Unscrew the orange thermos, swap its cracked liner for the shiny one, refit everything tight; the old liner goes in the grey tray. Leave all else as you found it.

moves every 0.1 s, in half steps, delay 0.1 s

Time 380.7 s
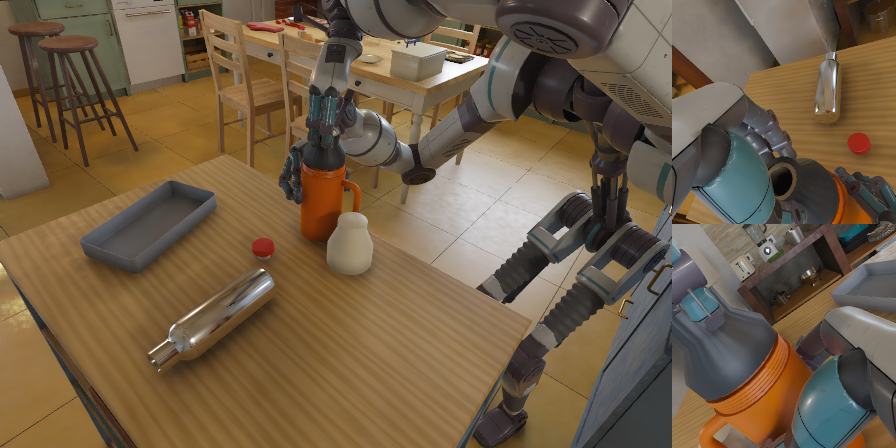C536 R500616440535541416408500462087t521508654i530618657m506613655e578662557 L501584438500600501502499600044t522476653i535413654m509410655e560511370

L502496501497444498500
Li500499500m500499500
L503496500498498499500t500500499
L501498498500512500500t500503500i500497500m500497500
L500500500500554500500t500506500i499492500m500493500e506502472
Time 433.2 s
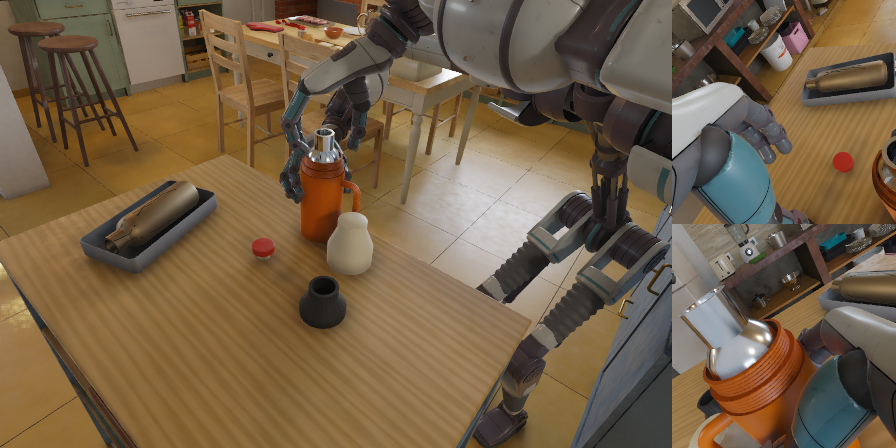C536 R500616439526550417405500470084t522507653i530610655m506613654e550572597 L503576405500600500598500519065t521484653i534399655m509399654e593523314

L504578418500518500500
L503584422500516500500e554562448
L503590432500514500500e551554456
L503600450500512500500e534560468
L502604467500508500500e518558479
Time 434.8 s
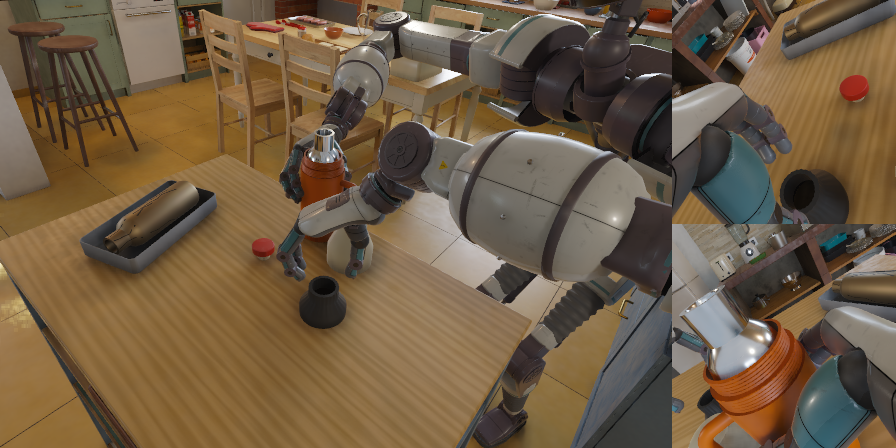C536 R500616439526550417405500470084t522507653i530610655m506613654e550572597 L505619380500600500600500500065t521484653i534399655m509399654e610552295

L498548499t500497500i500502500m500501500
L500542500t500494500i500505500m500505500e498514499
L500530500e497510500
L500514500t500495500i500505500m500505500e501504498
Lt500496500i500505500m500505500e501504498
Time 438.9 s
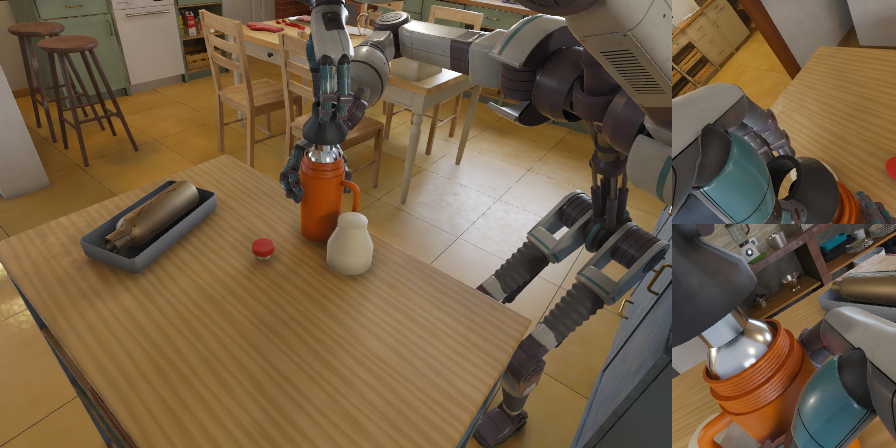C536 R500616439526550417405499470084t522507653i530610655m506613654e550572597 L501574438500600499467501594044t521475653i534411654m509409654e562503380

L502518501e492518491
L502506501
hold
hold
L498502499
L496504499
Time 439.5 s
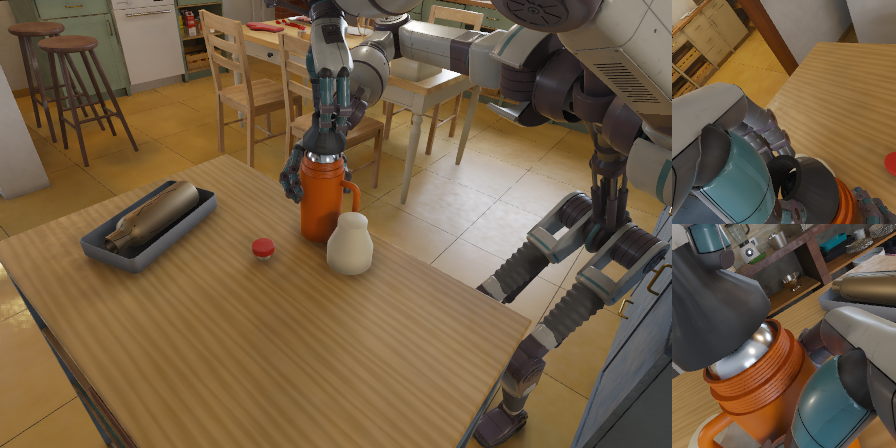C536 R500616439526550417405499470084t522507653i530610655m506613654e550572597 L501577438500600500467500594044t521475653i534411654m509409654e561505379

L496508499
L498510499
L500512500
L500510500
L500508500
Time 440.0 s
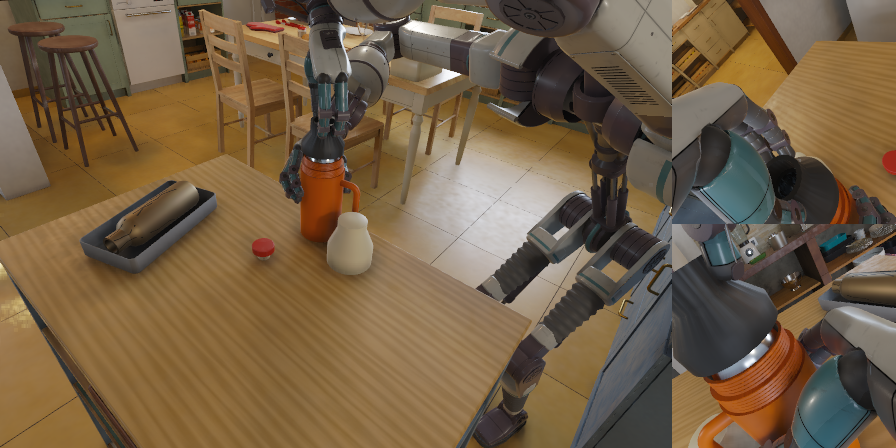C536 R500616439526550417405499470084t522507653i530610655m506613654e550572597 L501579438500600500467500594044t521475653i534411654m509409654e560507379

L500506500
Rt501539495m501485499
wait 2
L502502501
L503506502e495512494
L502512501e492518491
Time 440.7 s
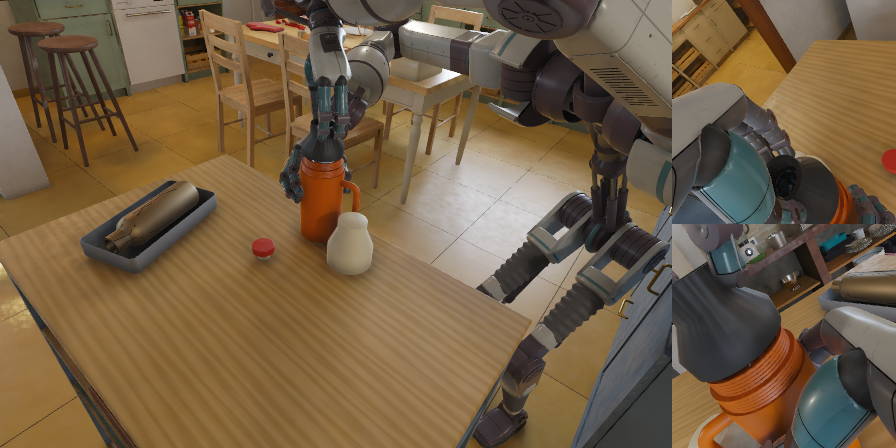C536 R500616439526550417405500470084t522507653i530610655m506613654e550572597 L501581438500600500467500594044t521475653i534411654m509409654e560508379

L500516500e490520493
L500514500e495512496
L500512500e497508498
L500506500e500500500
hold
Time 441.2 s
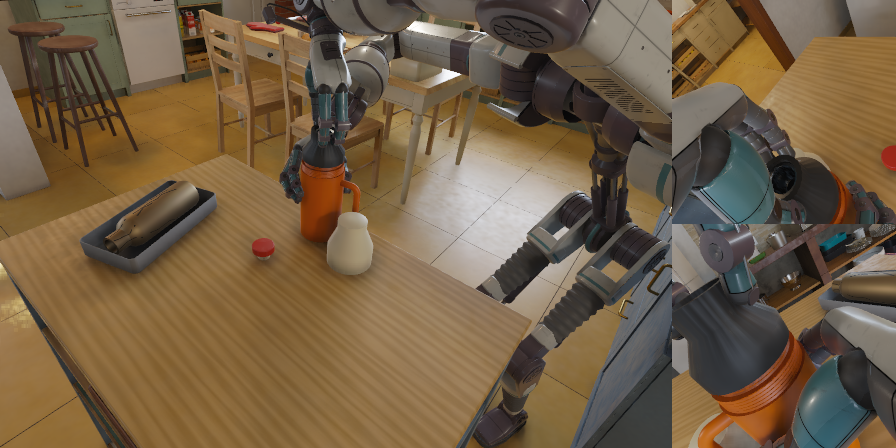C536 R500616439526550417405500470084t522507653i530610655m506613654e550572597 L501584438500600500467500594044t521475653i534411654m509410654e558511378

hold
hold
L499502502500544500500
L499504502500588500500e506516445
L500504500500608500500
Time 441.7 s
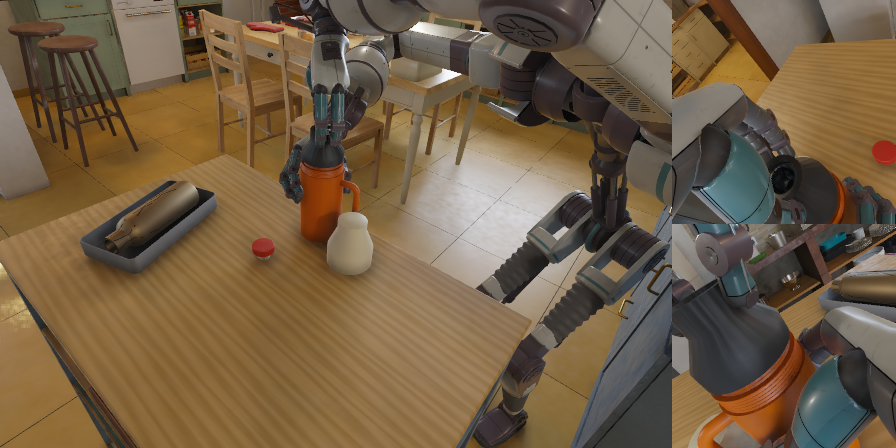C536 R500616439526550417405500470084t522507653i530610655m506613654e550572597 L501584438500600500488500599044t521475653i534411654m509410654e559510376

L498502499500610500500
L500504500500610500500e536498412
R500500500 L502504501502610501500i498517496m499518494
L502504501502612501500e543522392
L501504498502610501500
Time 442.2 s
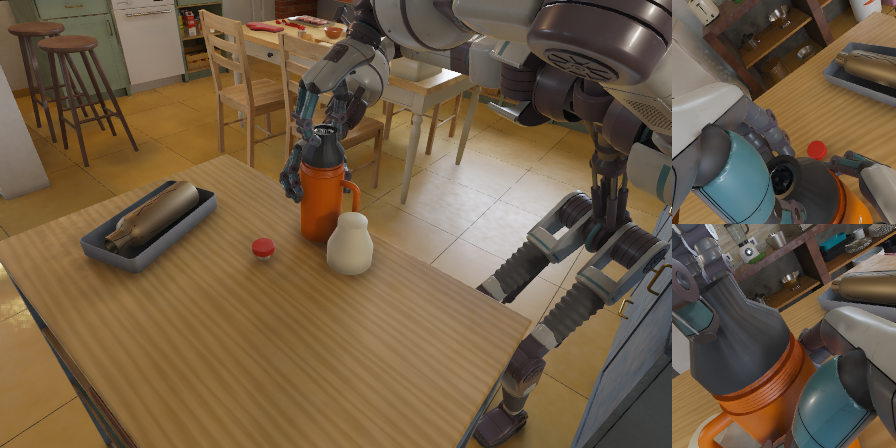C536 R500616439526550417405500470084t522507653i530610655m506613655e550572597 L501584439501600499583500556044t521475653i534411654m509410654e568514349

L501504498502606501500e545550391
L501504498503602500500
L500504500503596500500e535562416
L500504497504590501500
L501506498506586499500
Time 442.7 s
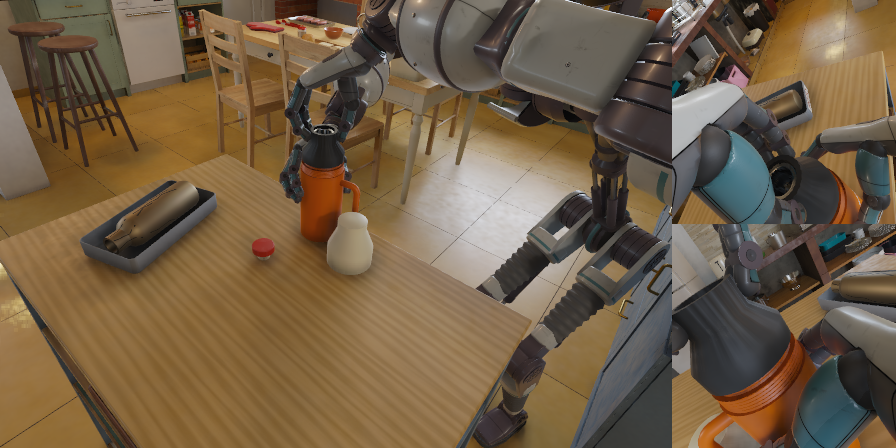C536 R500616439526550417405500470084t521507653i530610655m506613655e550572597 L502584439500600498595500469044t521475653i534411654m509410654e577528327

Rt503539495 L500506497504582498500e510566460
L498506499502580497500
L500506500501580498500
L500506500503580500500
L501506498502578497500e471568516
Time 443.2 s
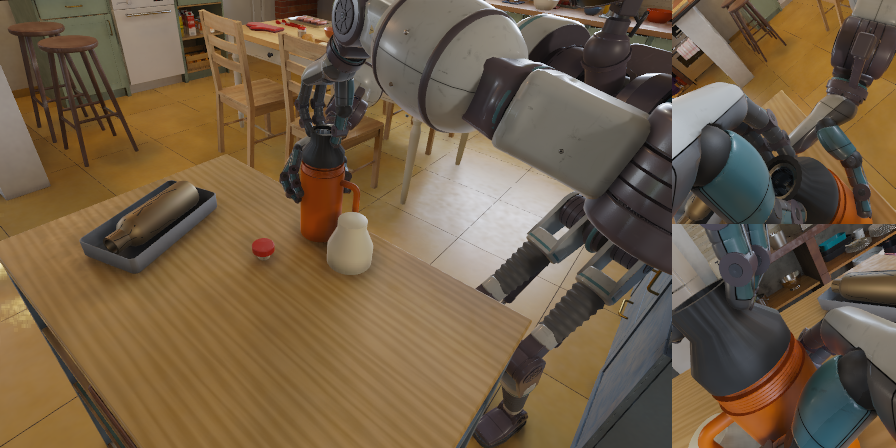C536 R500616439526550417405500470084t522507653i530610655m506613655e550572597 L502583439499600499549500413044t522475653i534411654m509410654e575546322

L500506500501582496500
L500508500500590497500
L502508501500598497500t501478495i499511498m500511497e441550568
L502508501500604497500t500496500i500502500m500502500e436530585
L500508503500592497500t500501500i500499500m500499500e447516580
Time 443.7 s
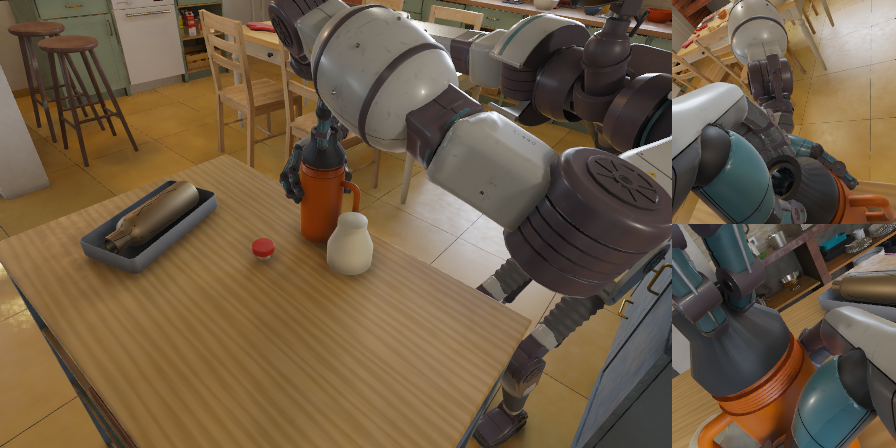C536 R500616439526550417405500470084t522507653i530610655m506613655e550572597 L502583438499600501468500405045t521476653i534411654m509409654e562559336

L499506502500554497500
Lt501500500i500499500m500499500
Li500499500m500499500
L501500498498484499500t500503500i500495500m500496500
L499496502498446499500t500507499i500492500m500491500
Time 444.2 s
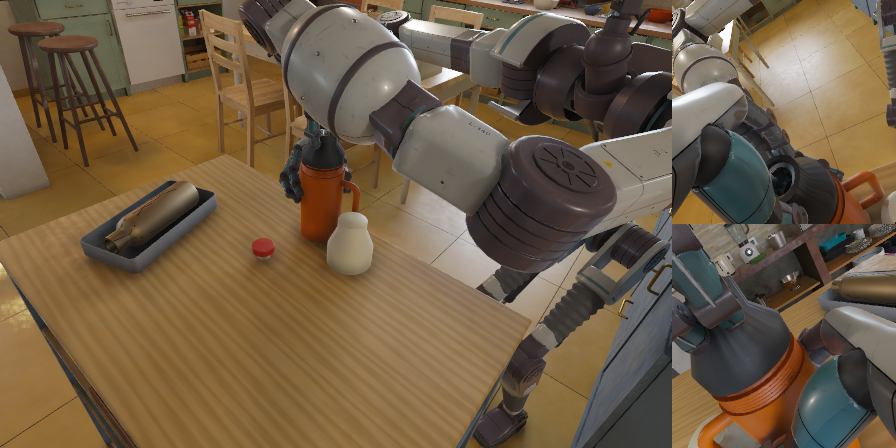C536 R500616439526550417405500470084t522507653i530610655m506613655e550571597 L502584438500600501448500415049t522478654i534409654m509408654e559560343

L499494502497414500500m500493500e551476426
L501494498499402502500t500503500m500497500
L502496497503404502500e558454429
L500498500503410502500
L500498500502416504500t500499500
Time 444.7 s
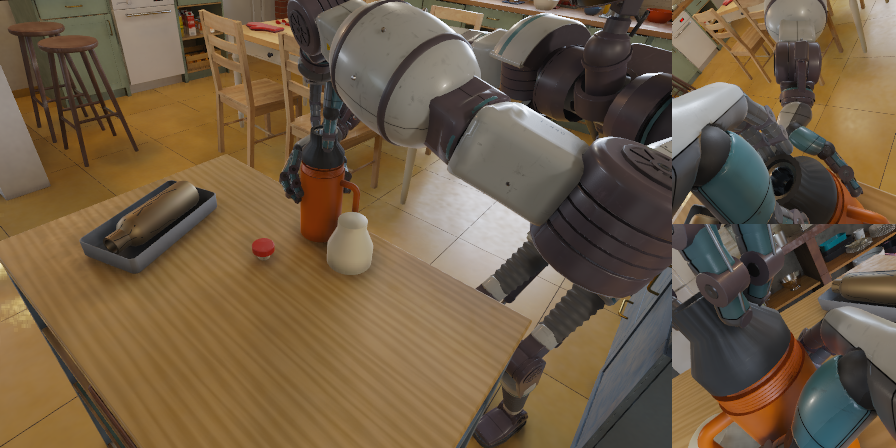C536 R500616439526550417405500470084t522507653i530610655m506613655e550571597 L502584438501600499523498403062t521484653i534402654m509401654e569552328

L499496502502420504500e539430474
L500496500502424504500
L502496501500424503500
L502500501500424503500
L499498502500422503500e498446526
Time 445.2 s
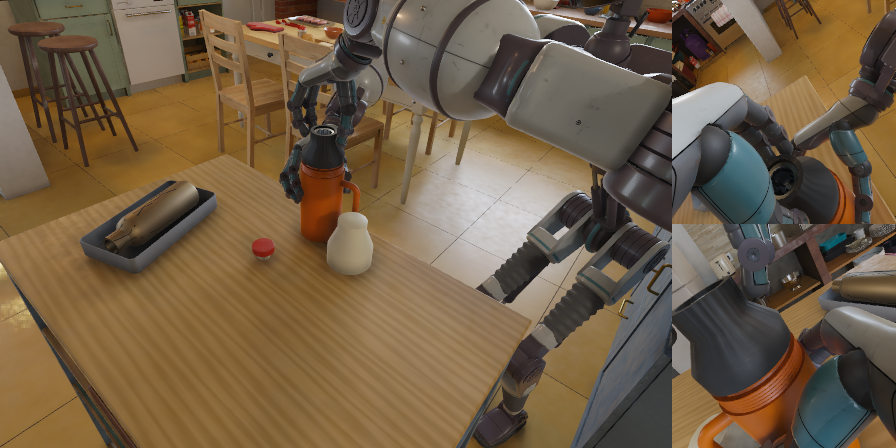C536 R500616439526550417405500470084t522507653i530610655m506613655e550572597 L502584438501600500582499442061t521483653i534402654m509401654e578535323

L499498502499420502500
L499498502499414502500
L500498503498408503500e470440573
L500498503496402502500e464436591
L499498502496400502500
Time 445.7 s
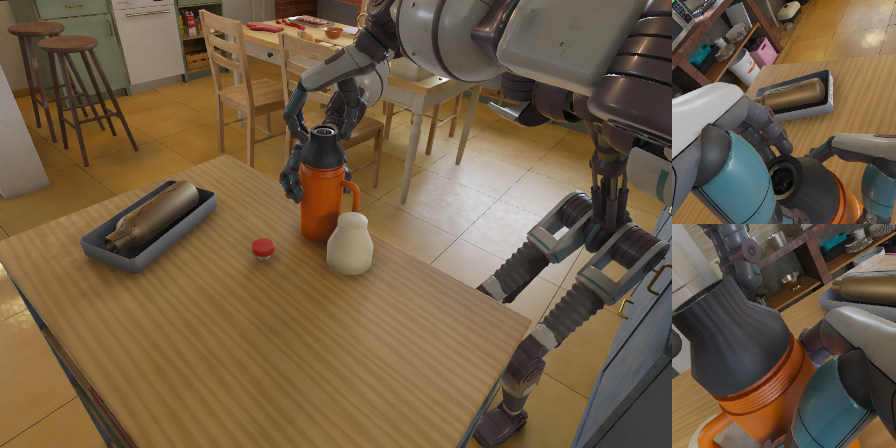C536 R500616439526550417405500470084t522507653i530610655m506613655e550572597 L502584439501600502598499517061t521483653i534402654m509401654e574521334

L499498502496398502500e458458606
L499500502496398499500
L499498502496398499500e459482604
L500500503496398499500e457506590
L502500501496398499500
